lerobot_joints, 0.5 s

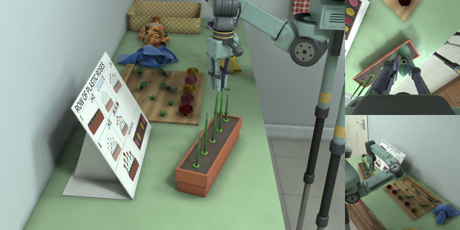R joints 25 112 -72 115 -62 96 -32, 538 251 200, 0 0 -100, -79 -61 0, 21. Torso joints 610. Base. Camera 603 1711 806, 5 -89 -44, -100 -7 3
{"j1.pos": 24.6, "j2.pos": 112.0, "j3.pos": -71.9, "j4.pos": 115.0, "j5.pos": -62.4, "j6.pos": 95.7, "j7.pos": -32.5, "grip.pos": 17, "t1.pos": 610.0, "forward.pos": 0.0, "left.pos": 0.0, "turn_left.pos": 0.0}

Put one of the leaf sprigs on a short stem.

{"j1.pos": 24.6, "j2.pos": 112.3, "j3.pos": -71.2, "j4.pos": 119.0, "j5.pos": -61.4, "j6.pos": 94.3, "j7.pos": -28.5, "grip.pos": 12, "t1.pos": 610.0, "forward.pos": -0.1, "left.pos": 0.0, "turn_left.pos": 0.0}
